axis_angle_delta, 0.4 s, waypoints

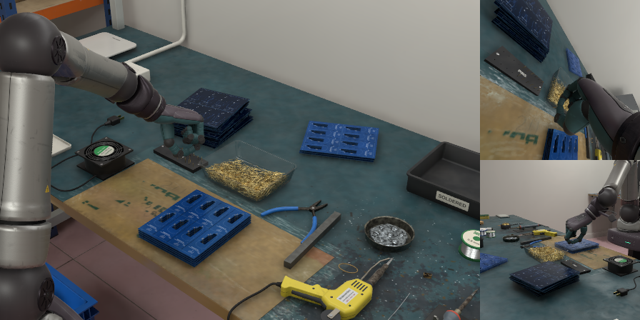R 576 160 66, 1 -35 -94, 99 -13 6, 0, tips 17 40 107, 19 51 108, 6 45 63, -10 42 56, -22 42 51. Base. Camera -263 -746 821, 63 57 -53, 67 -74 -1

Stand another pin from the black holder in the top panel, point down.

position: -3.4 -9.9 -0.5; rotation: 0.11 0.75 0.65 1.2; thumb: 0.3 2.2 -1.6; index: 0.5 -2.0 -1.7; middle: 0.0 0.0 0.0; ring: 0.0 0.0 0.1; little: 0.0 0.0 0.0
base: 0.0 0.0 0.0
